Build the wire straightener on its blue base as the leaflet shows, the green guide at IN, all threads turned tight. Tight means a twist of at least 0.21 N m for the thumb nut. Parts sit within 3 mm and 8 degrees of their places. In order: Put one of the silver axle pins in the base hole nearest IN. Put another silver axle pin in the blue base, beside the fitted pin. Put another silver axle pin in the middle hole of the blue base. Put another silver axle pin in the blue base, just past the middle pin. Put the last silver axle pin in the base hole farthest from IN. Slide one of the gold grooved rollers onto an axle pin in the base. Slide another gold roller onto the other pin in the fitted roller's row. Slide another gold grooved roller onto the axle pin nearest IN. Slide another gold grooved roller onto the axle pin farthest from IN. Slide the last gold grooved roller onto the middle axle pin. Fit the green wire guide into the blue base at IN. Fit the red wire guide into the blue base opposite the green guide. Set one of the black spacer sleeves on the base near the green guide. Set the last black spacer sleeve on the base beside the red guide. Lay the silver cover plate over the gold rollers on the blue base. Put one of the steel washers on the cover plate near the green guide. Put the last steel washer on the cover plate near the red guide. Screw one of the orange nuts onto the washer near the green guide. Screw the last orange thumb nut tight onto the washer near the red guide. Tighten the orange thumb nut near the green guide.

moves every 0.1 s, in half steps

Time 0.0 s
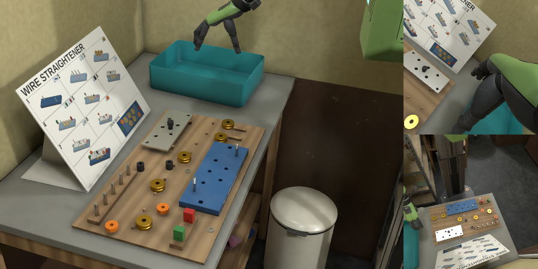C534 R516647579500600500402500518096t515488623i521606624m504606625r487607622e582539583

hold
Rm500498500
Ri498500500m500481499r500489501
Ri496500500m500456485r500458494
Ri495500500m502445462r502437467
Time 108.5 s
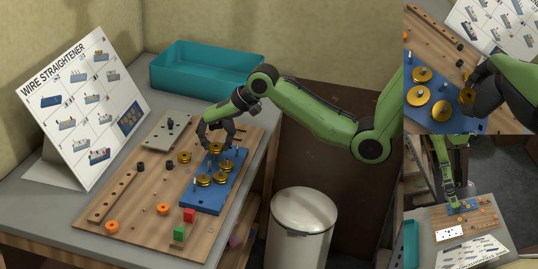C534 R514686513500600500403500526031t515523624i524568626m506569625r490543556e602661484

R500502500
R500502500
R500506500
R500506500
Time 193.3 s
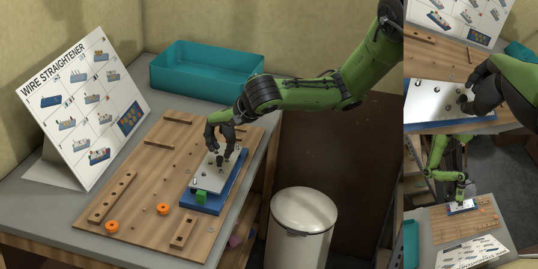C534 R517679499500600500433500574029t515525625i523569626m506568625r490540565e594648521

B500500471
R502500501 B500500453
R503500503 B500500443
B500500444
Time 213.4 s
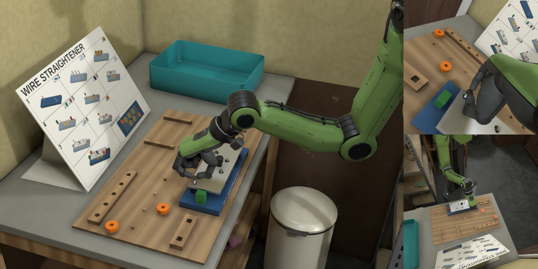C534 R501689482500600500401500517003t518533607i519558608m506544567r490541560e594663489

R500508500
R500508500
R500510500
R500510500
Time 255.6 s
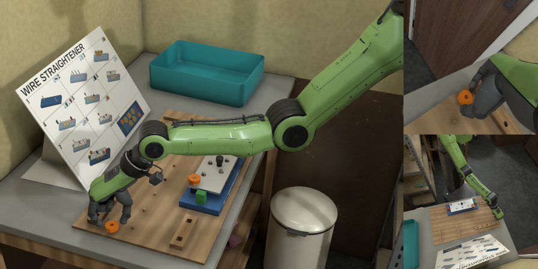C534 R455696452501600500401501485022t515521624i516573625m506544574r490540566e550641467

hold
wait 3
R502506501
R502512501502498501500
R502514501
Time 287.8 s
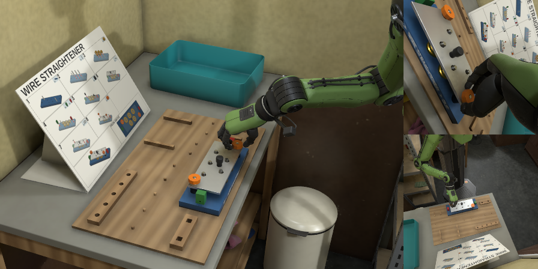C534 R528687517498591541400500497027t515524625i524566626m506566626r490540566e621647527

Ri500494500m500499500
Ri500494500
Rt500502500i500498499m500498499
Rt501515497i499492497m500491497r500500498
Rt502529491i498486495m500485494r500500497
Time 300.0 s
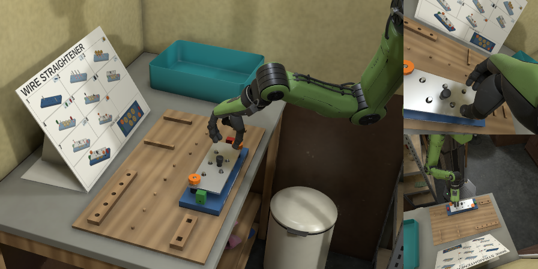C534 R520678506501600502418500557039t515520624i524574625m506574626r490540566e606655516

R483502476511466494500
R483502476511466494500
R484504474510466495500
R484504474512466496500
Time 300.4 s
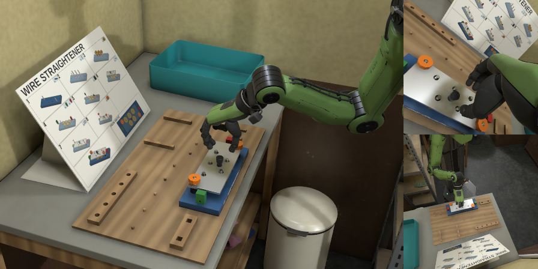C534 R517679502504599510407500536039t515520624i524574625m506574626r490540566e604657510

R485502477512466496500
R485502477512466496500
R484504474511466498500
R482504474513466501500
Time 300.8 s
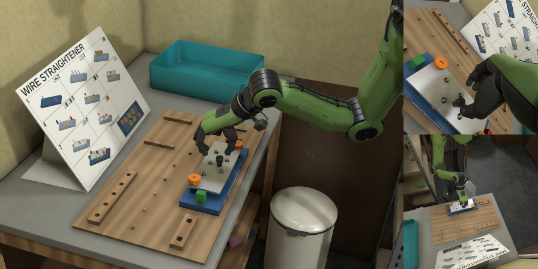C534 R514679498503598520401500512039t515520624i524574625m506574626r490540566e602660505

R482504474513466501500
R485504473513466501500
R484504470513468501500
R480504469513466501500
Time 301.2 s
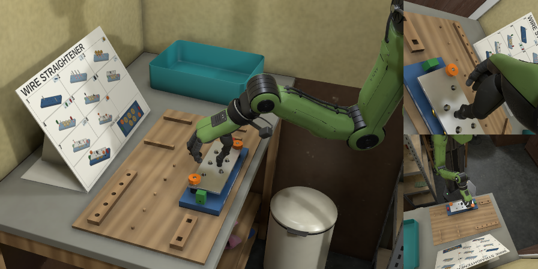C534 R510680492496595530401500488039t515520624i524574625m506574626r490540566e601661499

R477504465514466503500
R474506462514466503500
R474506457511468504500
R472508457507472503500
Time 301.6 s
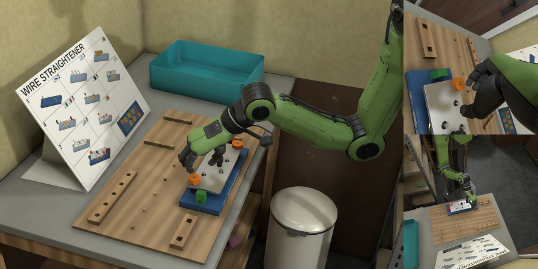C534 R504681485486592536406500465039t515520624i524574625m506574626r490540566e599663490

R473510459506478502500
R482508474
hold
R499500497499500502500
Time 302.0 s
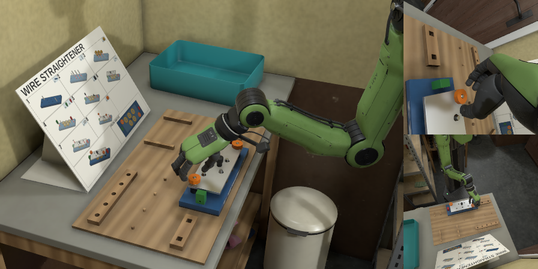C534 R501682481483591537409500458039t515520624i524574625m506574626r490540566e597664485

hold
R501500498
hold
R501510496500498500500
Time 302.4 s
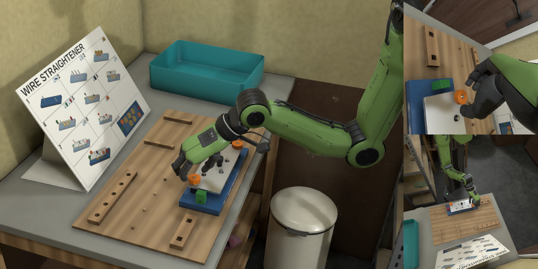C534 R501682480482591536409499458039t515520624i524574625m506574626r490540566e597664485

R502520494
R503524497501498498500
R501520498
R501514498500498500500
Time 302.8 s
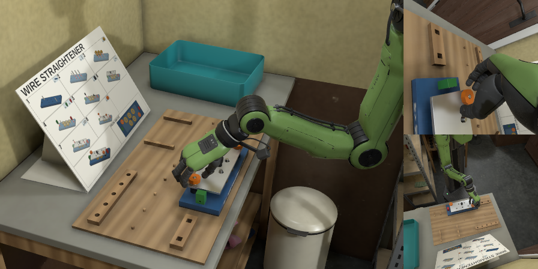C534 R501687480483592536410500456039t515520624i524574625m506574626r490540566e598664484

hold
R500500500
hold
R500498500500500500500
hold
Rt500505500i500495500m500494500
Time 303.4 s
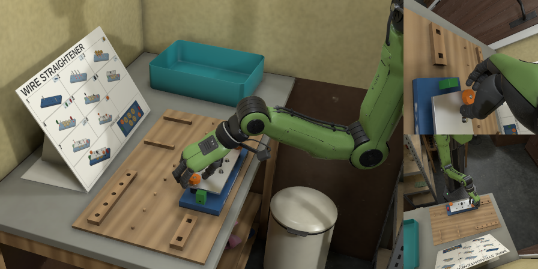C534 R501687480482591536410500456039t515520624i524574625m506573626r490540566e599664484

R500500500
Ri500495500m500494499
Rt500504500i500495500m500494499
Rt500504500i500495500m500494500
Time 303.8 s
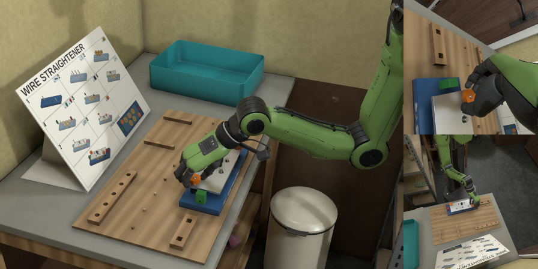C534 R501687480482591536410500456026t515525624i524567625m506566625r490540566e599664484

Rt500501500i500495500m501500500
Rt500499500i500495500m500501500
Ri500497500m500501499
Rt501515496i499494498m499491497r500500498
Rt502526492i498489496m499486495r500500497
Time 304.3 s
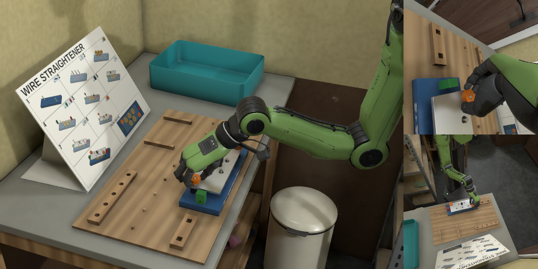C534 R501687480482591536410500456023t515526624i524563625m506565625r490540565e599664484

Rt502518495i498492497m500490497r500500497
Rt502520494i498491497m500489496r500500497
Rt503524492i498489496m500487495r500500497
Rt503526492i498488496r500500497
Rt504529489i498487495m499485493r500500497
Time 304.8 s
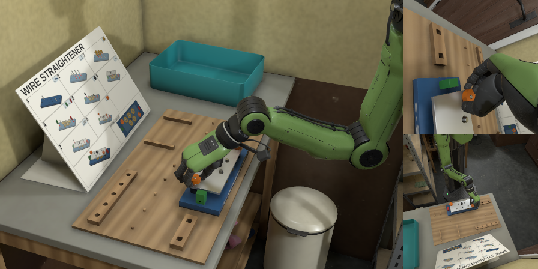C534 R501687480482591536410500456021t514527624i524562625m506565625r490540560e599664484

Rt504532487i498485494m499483492r500501497
Rt505535485i497484494m499482492r500501497
R499498502
Rr500501498
Rm501482492
hold
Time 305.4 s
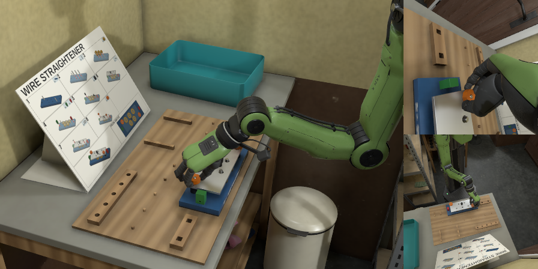C534 R501687480482591536410500456020t514528624i523562625m505565625r490542556e599664484

Rt504534486r500501499
R499498502498502499500
R497498503491512496500
R496496505483524493500
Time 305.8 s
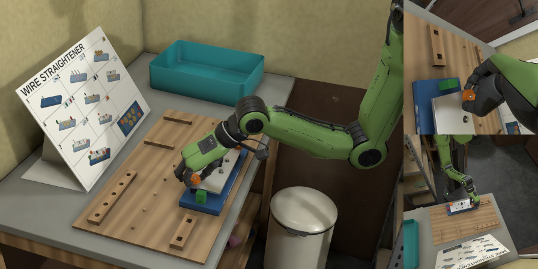C534 R501687480486593534408500461020t514528624i523562625m505565625r490543555e598664484

R495496507480530492500
R495496507479532494500
R495496507478534496500
R497496507478534496500
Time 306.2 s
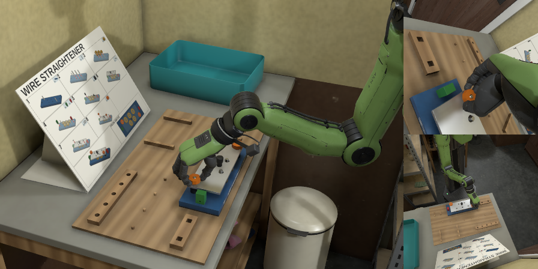C534 R501687480496598521402500482020t512528624i524562625m505565625r490543555e595663485

R497498507480534496500
R497498507479534498500t507534485
R499498508478534500500
R499498508480532501500t510535485m500482492
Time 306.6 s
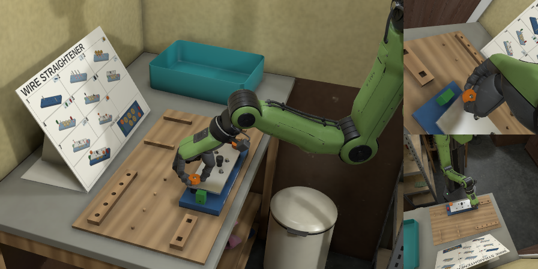C534 R501687480500600506400499505020t510528624i524562625m506564625r490543555e594663487

R500498506487520499500
hold
R500498504498504499500
R501498503t512535485
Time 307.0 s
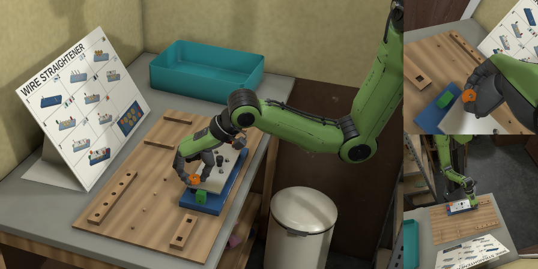C534 R501687480500600502401500512020t510528624i524562625m507564625r490543555e593663488

hold
hold
R500498504493512502500
R502498507486524503500
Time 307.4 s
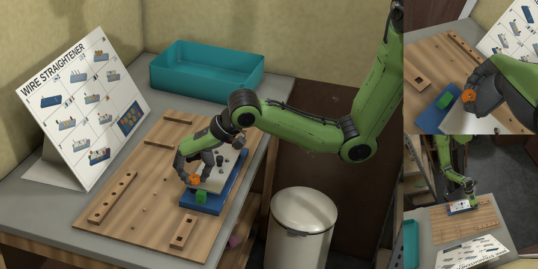C534 R501687480499600499401499517020t511528624i524562625m507564625r490543555e594663488

R501498509481530503500t513535485
R502498507481530503500
R503498508481528505500
R503498508480528507500
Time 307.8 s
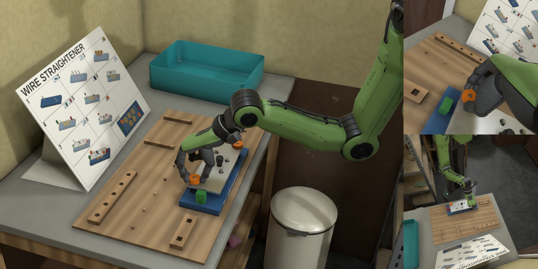C534 R501687481494599487406500535020t511528624i524562625m507564624r490543555e595663490

R504498506480528507500
R504500506482526508500t514536484i497483493
R504500506487518506500
hold
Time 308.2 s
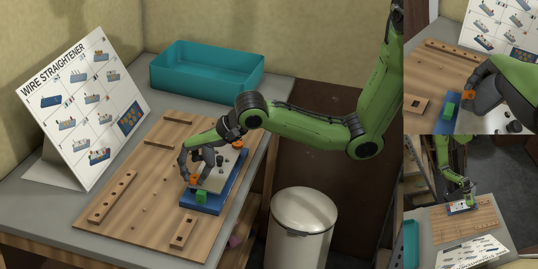C534 R501687481487597477412500548018t518529624i523561625m507564624r490543555e599663491

Rt506533485m498481492
hold
Rt504526491i498488496m499486495
R502498505t502509498i499496499m501495499
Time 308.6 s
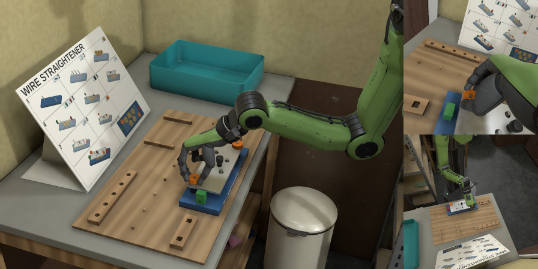C534 R501687481487597477412500548019t517529624i523561625m505564625r490543555e599663492

R504496506t500499500i500501500m501501500
Rt501498500i500502500m501502500
R503500503501500498500t500498499i500503499m501503499
R502502501509490495500t500497500i500503500m501504500
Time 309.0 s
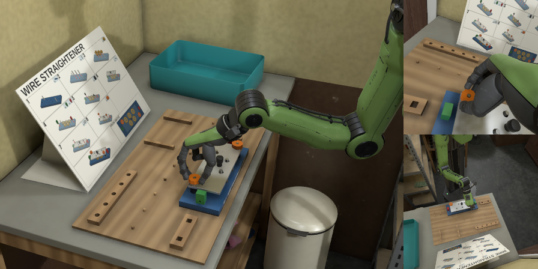C534 R501687481488597478412500548026t518525624i524565625m507567624r490543555e599663492

R500502500516478491500t498492500i500510500m500508500r500498505
R499500497521472491500t498494500i500511500m500506501r500499505
R497500497521470491500i500507500r500499505
R498500495520470493500t498500500i500501500r500499506
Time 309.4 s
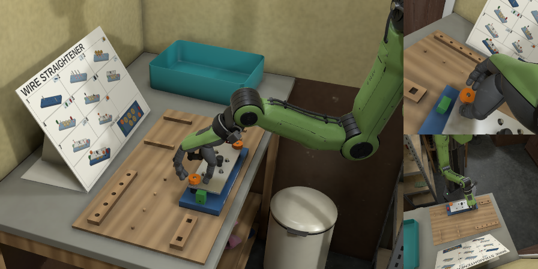C534 R501687482497600491405500530040t516519624i524575625m507574625r490541561e595663490

R498500495519470495500
R500500496521470495500r500499504
R500498496520468497500
R500500496520468499500r500500501
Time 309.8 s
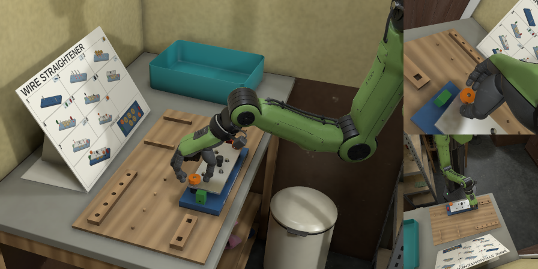C534 R501687481500600505400500508039t515520624i524574625m507574625r490540566e593663488

R501500496520470499500
R502500494520470499500
R502500494519470501500
R502500494520470504500
